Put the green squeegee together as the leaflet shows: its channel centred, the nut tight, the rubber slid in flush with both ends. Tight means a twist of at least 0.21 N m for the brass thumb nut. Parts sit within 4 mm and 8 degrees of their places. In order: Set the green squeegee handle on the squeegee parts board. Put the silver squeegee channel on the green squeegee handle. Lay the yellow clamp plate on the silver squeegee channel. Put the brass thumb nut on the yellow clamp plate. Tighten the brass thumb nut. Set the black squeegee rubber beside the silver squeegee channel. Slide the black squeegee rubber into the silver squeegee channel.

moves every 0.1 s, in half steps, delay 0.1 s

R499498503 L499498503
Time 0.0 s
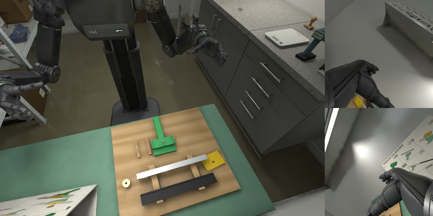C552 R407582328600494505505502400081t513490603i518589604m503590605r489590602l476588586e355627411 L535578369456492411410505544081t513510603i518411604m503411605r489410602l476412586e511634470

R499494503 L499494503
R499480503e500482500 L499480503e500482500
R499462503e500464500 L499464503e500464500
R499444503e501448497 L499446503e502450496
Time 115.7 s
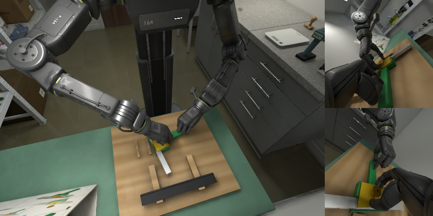C552 R494638324499600500600501504035t512515604i520563605m505563605r492534555l482533549e408567349 L514641334473593476570536561000t518463567i514457605m505464562r491466556l481467551e581610420

R500500500502412499500 Li500498500
R500500500502406499500e562512476 Li500498500
R502500499502404499500t500502500i500499500m500499500 Li500498500
R502498499499428498500t500505500i500495500m500495500 Li500498500
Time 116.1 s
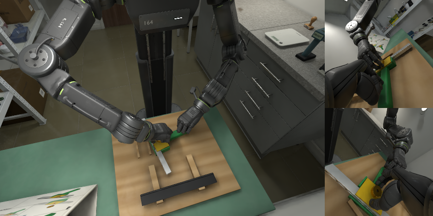C552 R494638324500600500585500553035t512515604i520563605m505563605r492534555l482533550e416569346 L514641334473593476570536561000t518463567i514457605m505464562r491466556l481467551e581610420

R500500500500458500500t500505500 Li500498500
Rt500505500i500495500m500495500
R497500499500494500500t500504500i500495500m500495500 Li499499500
R499500498t500499500i500495500m501495500
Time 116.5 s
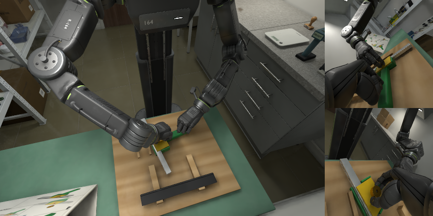C552 R494638324500600501569500572025t512520605i520558605m505557605r492534555l482533550e423570344 L514641334473593476570536561000t518463567i514457605m505464562r491466556l481467551e581610420

Rt500501500i500499500m501500500
R499502498499524503500t501506499i499498499m500498499r500500499
R499502498499558503500t501513497i499495498m499496498r500500497l500500498
R497502499500584500500t501516496i499492498m499493497e438488520
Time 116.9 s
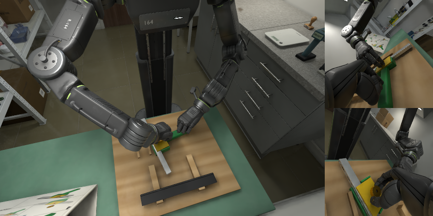C552 R494638324500600500573500568023t512521605i520557605m505556605r492534555l482533550e423570344 L514641334473593476570537561000t518463567i514457605m505464562r491466556l481467551e581610420

R498500501499594498500t502514496l501500498
R498500501499592498500t502514496i499491498m500493498r500500498l501501498
R500500500499588498500r500500498
R500500500501580497500r500500498l500500498
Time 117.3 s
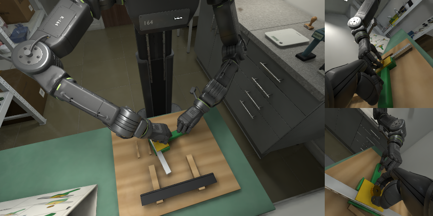C552 R494638324499600500598501521020t511523604i521556605m505555605r492534552l483534547e412568347 L514641334473593476570536561000t518463567i514457605m505464562r491466556l481467551e581610420

R500500500501572497500m500494498r500500498l500500498
R501500502502566499500
R501500502500566500500t503514496r500500498l500500498
R501500502500570500500
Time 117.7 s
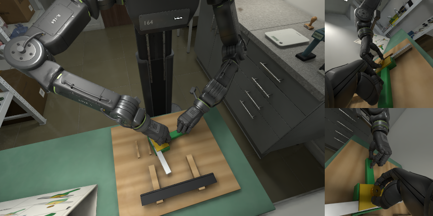C552 R494638324499600500597501478020t511522604i521556605m505555605r492534550l482534545e407566350 L514641334473593476570536561000t518463567i514457605m505464562r491466556l481467551e581610420

R502500499500576500500 Li500498500
R502500499499584498500t505515496r500501499l500501499 Li500498500
R502500499499590498500
R502500499497596499500e524556514
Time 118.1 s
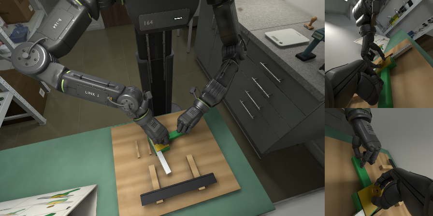C552 R494638324500600501578501437020t511522604i521555605m505554605r492534548l482534543e405572354 L514641334473593476571536561000t518463567i514458605m505464562r491466556l481467551e581610420

R502500499498596501500
R502500499498574501500r500501499
R503500501498542501500
hold
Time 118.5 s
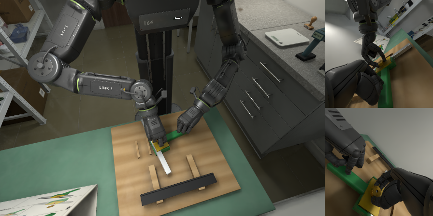C552 R494638324500600500538500408020t511521604i521555605m505554605r492535547l482535543e410581356 L514641334473593476571536561000t518463567i514457605m505464562r491466556l481467551e581610420

R502500499500504500500
hold
hold
R504500500501498502500t505514496i498494498m500496498
R504500500501490502500t502506499i499497499m500498499
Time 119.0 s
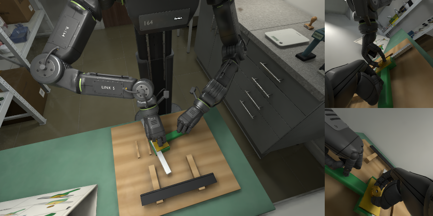C552 R494638324501600500535500406020t511522604i521555605m505554605r492536547l482535543e411582356 L514641334473593476570536561000t518463567i514457605m505464562r491466556l481467551e581610420

R504500500501462502500t500499500i500501500m500501500
R504500500501432502500t500499500m500501500
R503500501503412501500t500499500i501502500m500502500e469448490
R499500498502406499500t500499500i500503500m500502500 Li500498500
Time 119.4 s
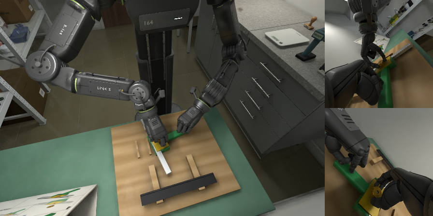C552 R495638324499600500557500418024t511519605i520556605m505556605r492536547l482535543e409580356 L514641334473593476570536561000t518463567i514457605m505464562r491466556l481467551e581610420

R499500498502408499500t500496500i500505500m500505500
R498500497502416499500t501495500i500506500m500506500r500498502l501498502
R499500498502424499500t501497500i500504500r500498505l500499504
R498498497502432499500t501499500m501503500r500499504l500499503
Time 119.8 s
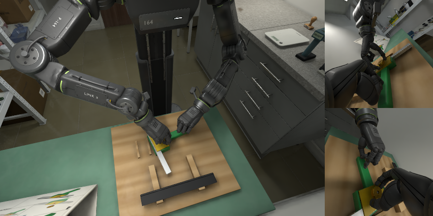C552 R495638325499600500591501458034t511515605i521562605m505561605r492534548l482533544e406571353 L514641334473593476570536561000t518463567i514457605m505464562r491466556l481467551e581610420

R498498497502436499500l500500502
R501498497502436499500t501501500r500500502l500500501
R501500497501434497500l500500501
R502500499502430499500l500500501
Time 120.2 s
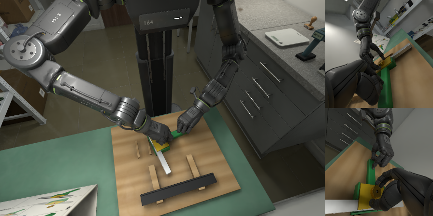C552 R494638324499600500600501496035t512515605i520563605m506563605r492534552l482533547e408565349 L514641334473593476570536561000t518463567i514457605m505464562r491466556l481467551e581610420

R502500499502420499500r500500502l500500501
R500498500502410499500r500500503l501500503e551514480
R502498499501404497500r500500502l501499502
R502500499501406497500t500503500i499498500m500498500l500500502
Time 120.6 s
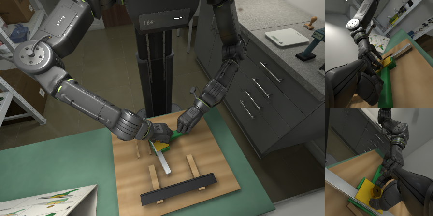C552 R494638324499600500591501542035t513516605i520563605m506563605r492534555l482533549e414567346 L514641334473593476570536561000t518463567i514457605m505464562r491466556l481467551e581610420

R502500499500434500500t500505500i499495500m500495500
R500500500500464500500t500505500
Rt500505500i500496500m500495500
R497500499500496500500t500499500i500496500m500495500
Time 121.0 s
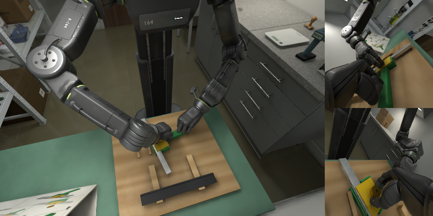C552 R495638324500600500569500572027t513519605i519558605m506559605r492534555l482533550e423569343 L514641334473593476570536561000t518463567i514457605m505464562r491466556l481467551e581610420

R497500499501496502500t500499500i500496500m500495500
R500500500501502502500i501500500m500495500
R499502498499532503500t500504500i500499500m500499500
R499502498498566501500t500510498i500496499m500498499r500500499l501500499e447490517
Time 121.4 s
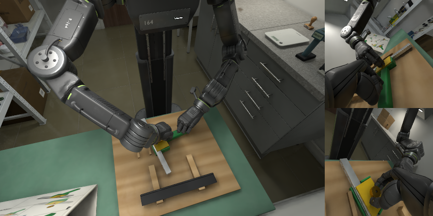C552 R495638324500600501569500572025t513518605i520557605m506554605r492534555l482533550e424569343 L514641334473593476570536561000t518463567i514457605m505464562r491466556l481467551e581610421

R497502499498588501500t501513497i499495499m499497498r500500497l501500498
R497500499499596498500t502512497i499493498m499495497
R498500501499592498500t503512497m500494497l500500498e447476517 Li499499500
R500500500499586498500t503513497i499492498m500493498r500500498l500500498
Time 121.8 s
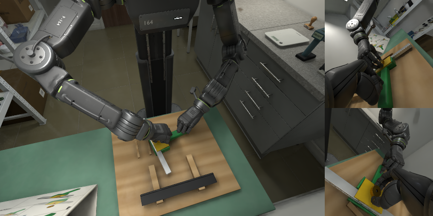C552 R494638324498600500595502530021t511522604i520556605m505554604r492534553l483533549e415567346 L514641334473593476570536561000t518463567i514457605m505464562r491466556l481467551e581610421

R501500502499576498500m500494498r500500498
R501500502501568497500t504513497r500500498l501500498
R501500502501564497500r500500498
R501500502501564497500
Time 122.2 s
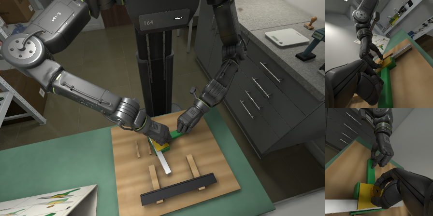C552 R494638324499600500599501486021t511521604i520555605m505554605r492534551l483533546e409563348 L514641334473593476570536561000t518463567i514457605m505464562r491466556l481467551e581610420

R501500502500570500500r499500498l500500498
R501500502500576500500
R503500501497586499500
R503498501497592499500t505514496r500501499l500501499
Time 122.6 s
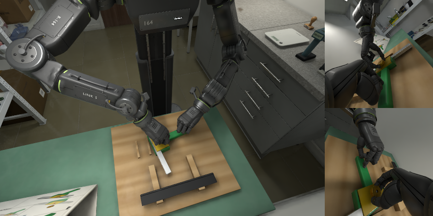C552 R494638324499600501585502447021t511521604i520555605m505554605r492533549l482533544e406568351 L514641334473593476571536561000t518463567i514458605m505464562r491466556l481467551e581610420

R503498501497598499500e528558512
R503498501497596499500 Li499498500
R503498501497570499500 Li499497500
hold
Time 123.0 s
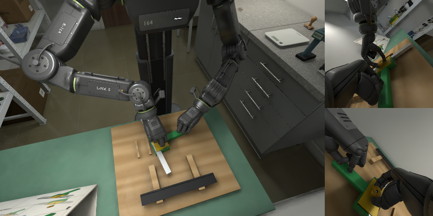C552 R494638324500600501544501410021t511521604i520555605m505554605r492534548l482534544e409577354 L514641334473593476571536561000t518463567i514458605m505464562r491466556l481467551e581610420

Rt506515496r500501499l500501499
hold
hold
R505500501500498500500t503507499i499496499m500497499
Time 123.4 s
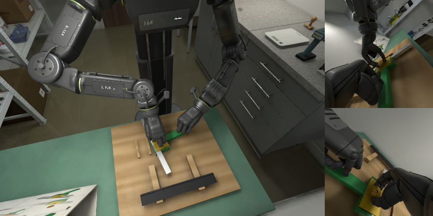C552 R494638324500600500534500406021t511521604i520555605m505554605r492535547l482535543e411580354 L514641334473593476571536561000t518463567i514457605m505464562r491466556l481467551e581610420

R505500501500490500500t499500500i500499500m500499500r500499501l500499501
R505500501500464500500t500499500i500501500m500501500
R504500502501436502500t501499500i500502500m500502500
R503500501501416502500t501499500i500503500m500502500e470450492
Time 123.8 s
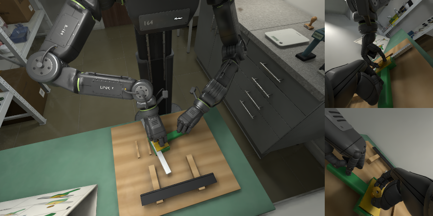C552 R495638324500600500545500411024t510519604i520556605m505555605r492534548l482534544e411579354 L514641334473593476571536561000t518463567i514457605m505464562r491466556l481467551e581610420

R500500500500410500500t501498500i500504500m500502500
R499500498502412499500t501495500i500506500m500507500r500500502l500500501
R499500498502418499500t501495500m500506500r500499503
R499498498501426497500t501498500r500499503l501499504
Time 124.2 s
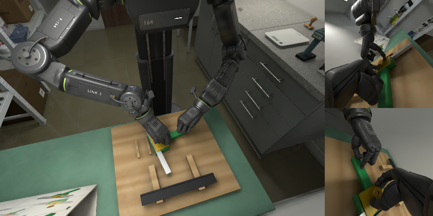C552 R495638325499600500584501445033t511516605i520561605m505560605r492534549l481534544e406571352 L514641334473593476570536561000t518463567i514457605m505464562r491466556l481467551e581610420

R499498498501436497500t501501500r500500505
R498498497502440499500r500501503l500500503 Li500498500
R500500496500442500500r500501503l500500502 Li500498500
R500500496500444500500r500500502 Li500498500
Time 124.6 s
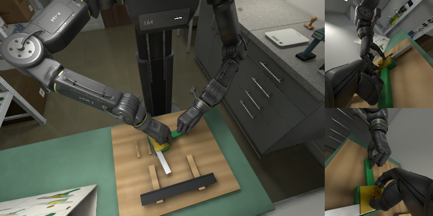C552 R495638325499600500598501481035t512515605i520563605m505563605r492534554l482533548e408563349 L514641334473593476570536561000t518463567i514457605m505464562r491466556l481467551e581610420

R501500497500442500500l500500501 Li500498500
R500498500502434499500l500500501 Li500498500
R501500502502424499500 Li500498500
R501500502502414499500e547522485 Li500498500
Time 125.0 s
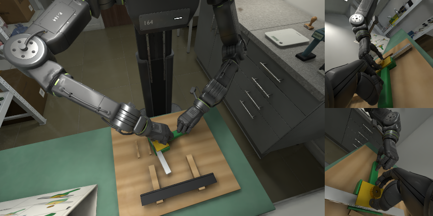C552 R495638324499600500598501518035t512516605i520563605m505563605r492534555l482533550e411563346 L514641334473593476570536561000t518463567i514457605m505464562r491466556l481467551e581610420

R502500499502414499500t500503500i500497500m500497500 Li500498500
R500500500502436499500t500505500i500495500m500495500 Li500498500
R500500500500464500500t500505500i500495500 Li500498500
Rt501500500i500495500m500495500 Li500499500
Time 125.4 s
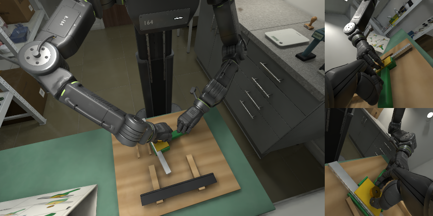C552 R495638324500600500581500558029t512518605i520560605m505559605r492534555l482533550e419566344 L514641334473593476570536561000t518463567i514457605m505464562r491466556l481467551e581610420

Rt500499500i500495500m500495500
R500500500500498500500i500495500m500495500
R502500499500504500500i500495500m500495500
R499500498500530500500t500503500i500499500m500499500e480490505
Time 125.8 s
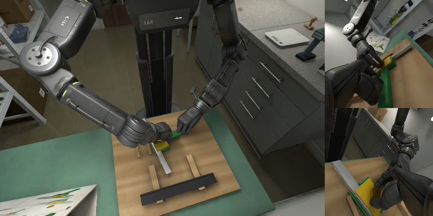C552 R495638325500600500579500561025t513517605i520555606m505554605r492534555l482533550e420566343 L514641334473593476570536561000t518463567i514457605m505464562r491466556l481467551e581610420

R499500498500562500500t500509499i499497499m500498499r500500499
R497500499500582500500t501515497i499495498m500496498r500500498l500500498
R499500498500588500500t502516496i498492497m500494497r500500497l501500498
R500500500499578498500e466472508
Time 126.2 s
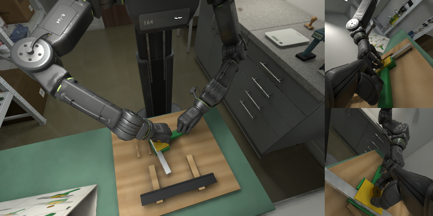C552 R495638324499600500595501531021t511520605i520554605m505553605r492534554l482533549e415564345 L514641334473593476570536561000t518463567i514457605m505464562r491466556l481467551e581610420

R500500500499570498500t503515496i498490497m500492497r500500498l501500498
R501500502499562498500r500500498
R501500502502560499500r500500498l500500498
R501500502502558499500
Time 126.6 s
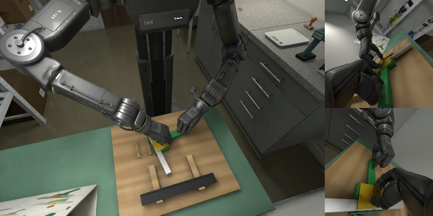C552 R495638324499600499599501489021t511520604i520553605m505553605r492533551l483533547e410560346 L514641334473593476570536561000t518463567i514457605m505464562r491466556l481467551e581610420

R501500502502558499500t504516496r500500498l500500498
R501500502500564500500
R500500500500574500500
R500500500497584499500t506517496i499492498r499501498l500501499 Li499498500
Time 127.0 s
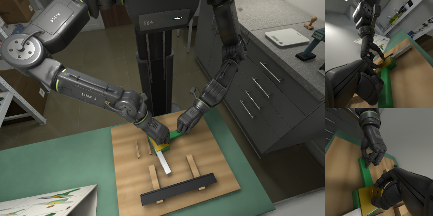C552 R495638324499600501589501455020t510520604i520553605m505553605r492533549l482533545e407564349 L514641334473593476571536561000t518463567i514458605m505464562r491466556l481467551e581610420

R500498500497592499500
R501498502497596499500e527556510 Li499497500
R501500502498592501500
R503500501498566501500i498491497m499492497r500501499l500501499
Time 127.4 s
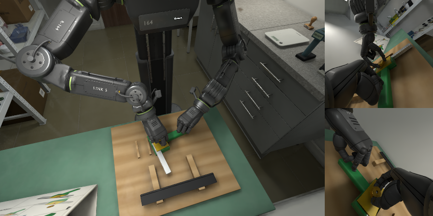C552 R494638324500600500554500416020t511520604i520553605m505553605r491534548l482534544e408574352 L514641334473593476571536561000t518463567i514458605m505464562r491466556l481467551e581610420

R504500502500536500500
hold
Rt508517496r500501500
R501500502
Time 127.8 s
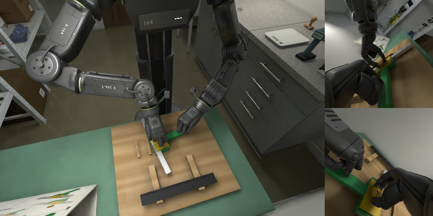C552 R495638324500600500535500406020t510520604i520553605m504553605r492535547l482535543e412578353 L514641334473593476571536561000t518463567i514458605m505464562r491466556l481467551e581610420

Rt506513497i499494498m500494497r500501500
R499500503501502502500t502504499i500498499m500498499r500500499
R497502502501500502500t499500500i500501500m500501500r500499500 Li499497500
R497502502501476502500t500499500i500501500m500501500 Li499497500
R497502502501448502500t500498500i500501500m500501500
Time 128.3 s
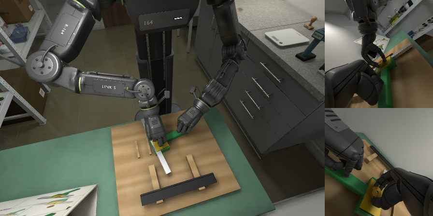C552 R494638324500600500534500406022t510519604i520554605m504554606r492535547l482535543e412578353 L514641334473593476571536561000t518463567i514457605m505464562r491466556l481467551e581610420

R498502501501426502500t500497500i500502500m500502500
R497500499500418500500t500494500i499506500m500507500r500500501l500499501e471450494
R497500499502418499500t501495500i499509499m501509499r500500503
R499500498502420499500t502498500r500501504l500498504
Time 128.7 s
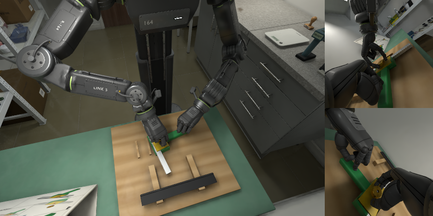C552 R494638325499600500566501425029t510516605i520558606m504558606r492535547l482535543e407573353 L514641334473593476570536561000t518463567i514457605m505464562r491466556l481467551e581610421

R499500498502426499500i500503500m501503500r500499505l500499503
R500500496502436499500t502501500m501500500r500499503l501498503
R500498496502458499500m500499500r500500502l501500504
Ri500499500r500500502l501500503
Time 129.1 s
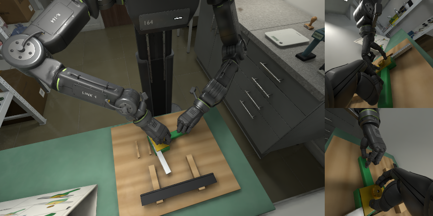C552 R494638325499600500592501461038t512514604i520564605m505565605r492534552l482533547e407564349 L514641334473593476570536561000t518463567i514457605m505464562r491466556l481467551e581610421

R499500498500494500500 Li500498500
Rr500500502l500500501 Li500498500
Li500498500
Rr500500501 Li500498500
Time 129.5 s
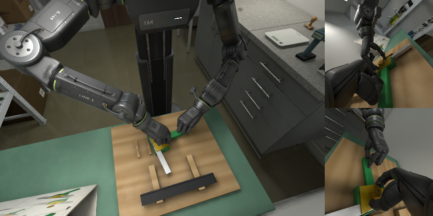C552 R494638325500600500595500469037t513515604i520564605m505564605r492534555l482533550e408561348 L514641334473593476570536561000t518463567i514457605m505464562r491466556l481467551e581610420

R501500497 Li500498500
R500500496t500503500i500497500m500498500 Li500498500
R500500496499500498500t500505500i500495500m500495500 Li500498500
Rt500505500i500495500 Li500498500
Rt500504500i500495500m500495500 Li500499500
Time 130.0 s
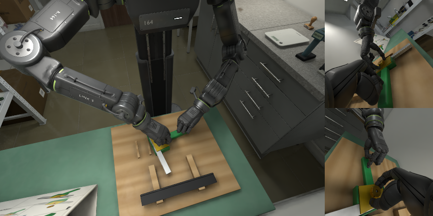C552 R494638324500600500595500469030t513518605i520560605m505561605r492534555l482533550e408561348 L514641334473593476570536561000t518463567i514457605m505464562r491466556l481467551e581610420

Rt500504500i500495500m500495500
R500500500t500504500i500495500m500495500
Rt500499500i500499500m500495500
Rt500499500m500495500
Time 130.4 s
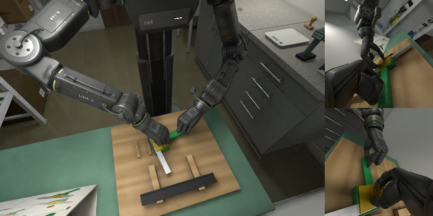C552 R494638324500600499595500469024t513519605i520557606m505555606r492534555l482533550e407561348 L514641334473593476570536561000t518463567i514457605m505464562r491466556l481467551e581610420

Rt501509498i500495499m500497499
Rt502522494i499488497m500492496r500500498l500500498
Rt502526491i498486495m500490494
Ri498487496r500500497l501500498
Ri498486496m499489496l501500498
R501500502502508499500t503524492m499490496r500500498
R500500500502514499500i498486495r500500498l500500498
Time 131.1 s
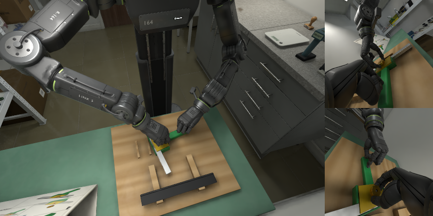C552 R494638324500600500595500469019t512522604i521555606m505553604r492534553l483533548e407562348 L514641334473593476570536561000t518463567i514457605m505464562r491466556l481467551e581610420

R500500500500520500500
R500500500500522500500t505527489i497484494m500488495r500500498l500500498
R500500500500524500500t505529488r500500498
R500500500500524500500t506530488i496483494r500500498l500501498
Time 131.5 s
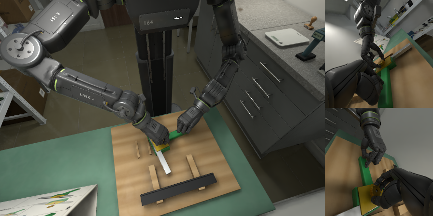C552 R494638324500600500592500460019t511522604i521555605m505553605r492534550l482533546e406564350 L514641334473593476570536561000t518463567i514457605m505464562r491466556l481467551e581610420

R500500500500522500500t508533485i496481493m499486493r500501498
R500500500500520500500t508529488i497483494m499487494
R500500500500518500500t508525491i498485495m500489496l500501499
R499500498500518500500t509528489i497483494m501489495r499501499e501506502 Li500498500
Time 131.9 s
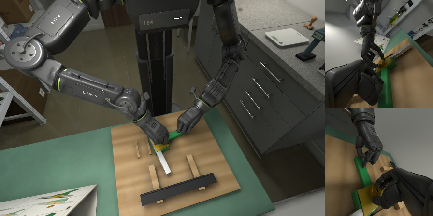C552 R494638324500600500585500448018t509523604i521555605m504552605r492535548l482534544e406567351 L514641334473593476570536561000t518463567i514457605m505464562r491466556l481467551e581610420

R500500500500518500500t509531486i496482493m500487494
R500500500500518500500t509533485i496481492m500486493
Rt509533485r500501499
hold
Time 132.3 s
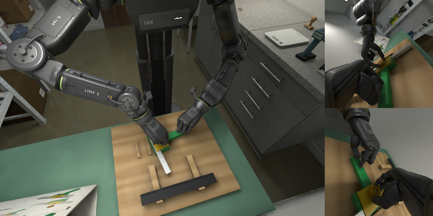C552 R494638324500600500579500439018t510523604i521555605m504552605r491535547l482535543e406568352 L514641334473593476570536561000t518463567i514457605m505464562r491466556l481467551e581610420

Rt510533485
hold
hold
R501500502500506500500
R501500502500512500500
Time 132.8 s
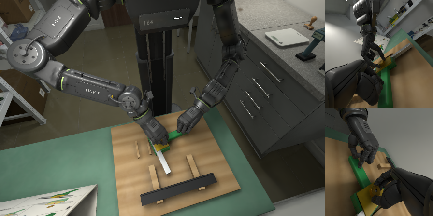C552 R494638324501600500578500437018t510523604i522554605m506552605r492536547l482535543e406569352 L514641334473593476570536561000t518463567i514457605m505464562r491466556l481467551e581610420

R501500502500516500500t511533485i495480492
R501500502500516500500
R501500502500516500500 Li499498500
R501500502500516500500
